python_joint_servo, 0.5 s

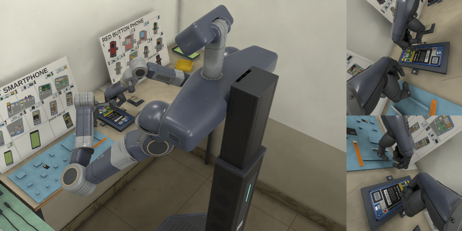R joints 26 53 -64 96 44 -79 13, 512 -20 47, 0 0 -100, 77 63 0, 0, tips 21 44 80, 18 47 124, 6 44 74, -10 40 66, -22 39 60. L joints 44 59 -74 98 60 -69 -1, 514 92 45, 3 -3 -100, -70 72 -4, 8, tips 17 -28 106, 18 -60 108, 7 -44 74, -10 -40 66, -21 -39 59. Torso joints 537. Base. Camera -434 849 1078, 45 -62 -64, -79 -61 4
right.servo_j([0.449, 0.922, -1.111, 1.682, 0.761, -1.373, 0.220])
right.gripper.move(0.000)
right.move_thumb(0.021, 0.044, 0.080)
right.move_index(0.018, 0.047, 0.124)
right.move_middle(0.006, 0.044, 0.074)
right.move_ring(-0.010, 0.040, 0.066)
right.move_little(-0.022, 0.039, 0.060)
left.servo_j([0.768, 1.022, -1.290, 1.719, 1.044, -1.202, -0.015])
left.gripper.move(0.008)
left.move_thumb(0.017, -0.028, 0.106)
left.move_index(0.018, -0.060, 0.108)
left.move_middle(0.007, -0.044, 0.074)
left.move_ring(-0.010, -0.040, 0.066)
left.move_little(-0.021, -0.039, 0.059)
torso.move(0.537)
base.move(0.000, 0.000, 0.000)

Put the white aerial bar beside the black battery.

right.servo_j([0.448, 0.920, -1.110, 1.682, 0.757, -1.368, 0.221])
right.move_thumb(0.021, 0.045, 0.080)
left.servo_j([0.840, 1.065, -1.239, 1.533, 1.438, -1.257, -0.634])
left.gripper.move(0.003)
left.move_thumb(0.017, -0.032, 0.106)
left.move_index(0.018, -0.058, 0.107)
left.move_ring(-0.010, -0.040, 0.065)
